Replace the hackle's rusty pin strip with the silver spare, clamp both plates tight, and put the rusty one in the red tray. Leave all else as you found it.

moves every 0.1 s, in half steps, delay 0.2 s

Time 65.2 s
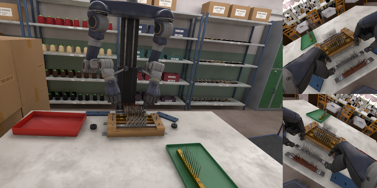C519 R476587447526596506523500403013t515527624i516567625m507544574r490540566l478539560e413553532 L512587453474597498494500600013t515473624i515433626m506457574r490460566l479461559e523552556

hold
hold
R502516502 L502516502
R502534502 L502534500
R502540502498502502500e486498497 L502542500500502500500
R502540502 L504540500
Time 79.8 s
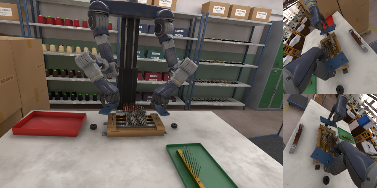C519 R468579424500600501597500475026t515517624i515571625m507545563r490542557l478541551e454550497 L529578430501600501595499532025t515479624i515424625m506455563r490458556l478458551e560548507

R519508479498468500500 L487510483498514500500
R510516492498484500500 L494512496
R502514500 L500510504
R500506502
hold
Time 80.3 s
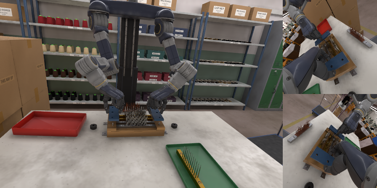C519 R474581415500600500599500514026t515517624i515571625m507545563r490542556l478542551e456543481 L523581422500600500599500514025t515479624i515424625m506455563r490458556l478458551e561543497

L498498502
hold
hold
hold
hold
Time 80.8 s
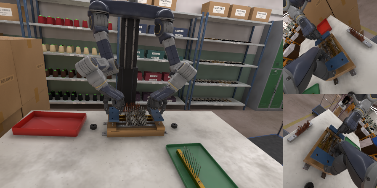C519 R474582415500600500599500514026t515517624i515571625m507545563r490542556l478542551e456543482 L523582422500600500599500514025t515479624i515424625m506455563r490458556l478458551e561543497

hold
R498496504
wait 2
R502504504 L500504502
R504512506 L502510504
R502516506 L500514504
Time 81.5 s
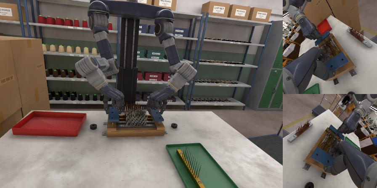C519 R474582415500600500599500514026t515517624i515571625m507545563r490542556l478542551e456543482 L523582422500600500599500514025t515479624i515424625m506455563r490458556l478458551e561543497

R500516504 L500516502
R498516504 L498516502
R498516502 L498516502
R498516502 L500516502
R500514502 L500514502
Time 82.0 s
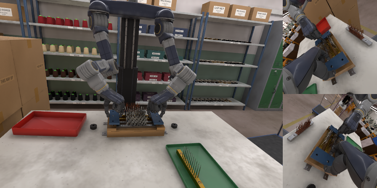C519 R475587416500600500599500514026t515517624i514571625m507545563r490542556l478542551e455544483 L524587423500600500599500514025t515479624i515424625m506455563r490458556l478458551e561544498

hold
hold
hold
R498498502t500508499i501492499 L500498502t500492499i501508499
Rt499500500i500499500 Lt501500500i500501500
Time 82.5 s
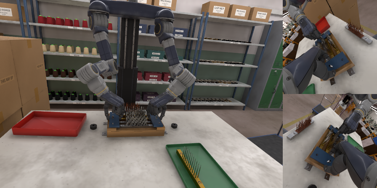C519 R475589416500600500599500514026t515517624i514571625m507545563r490542556l478542551e455544483 L524589423500600500599500514025t515479624i515424625m506455563r490458556l478458551e560544498

Rt500498500i500501500 Lt500501500i500499500
Rt500497500i500502500 Lt500502500i500497500
Rt500497500i500503500 Lt500503500i500496500
Rt500496500i500507500m500499503r500499502l500499501 Lt500504500
Rt500499500m500499506r500497503l501498505 Lt500505500i500499500m500501503r500501502l500501501
Rt501501500i501504500m500500507r500498506l500499503 Lm500501507r501503503l501502505
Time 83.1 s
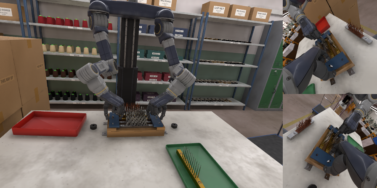C519 R475589416500600500599500514031t514513624i514574625m507545563r490542556l478542551e455544483 L524589423500600500599500515029t515482624i515421625m506455563r490458556l478458551e560544498

Rm500500506l501499505 Lt500502500m500502507r500501506l500501503
Rm500500505r500500503l501499504 Lm500501507r500500504l501502505
R500494504m500500504r500500502 L498494502m500500505r500500503l501501504
R500482504r500500502l500500502 L498482504r500500502
R500470502r500500502l500500502e510492492 L500470504r500500502
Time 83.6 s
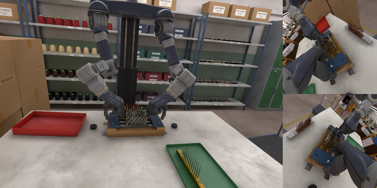C519 R475589416500600500599500514034t515513624i515580625m507544571r490540562l479540556e455544483 L524589423500600500599500515033t515487624i515420625m506457570r490460561l478459555e560544498

R500462502r500500502e512490488 L500462502r500500502l500500502
R496458502500506500500 L502458502r500500502
R488456502502518500500 L504458502500496500500r500500502
R478464499502536500500 L514466505500486500500
R466482497500556500500 L532480507500470500500
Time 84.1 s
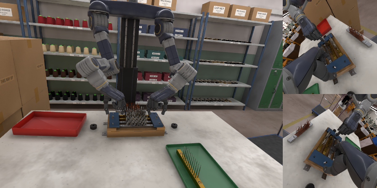C519 R474581416500600499599500513034t515513624i515580625m507544574r490540565l479539560e457543483 L524581423500600500599500515034t515487624i515420625m506456574r490460565l479461559e561543497

R460496496500570500500 L548492510500458500500m500500501
R460500496500574500500e502522550 L554498510500452500500
R462502495500574500500e502518550 L554502510500452500500
R462502495500574500500e496518550 L554504510500452500500
R460504494500574502500e492518550 L552508508500452500500
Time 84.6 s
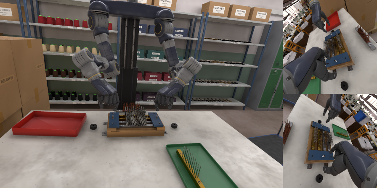C519 R466577414500600500592500460034t515513624i515580625m507544574r490540566l479539560e457548492 L534577424500600500590500543034t515487624i515420625m506457574r490460566l479461560e561547506

R460504494500572500500e492516548 L548512508500456500500
R462508497498570500500e492512544 L540520508500464498500
R462514497500568500500 L528530505500476498500
R468524497500556500500 L514536505500488500500
R478540497500538500500 L504534502
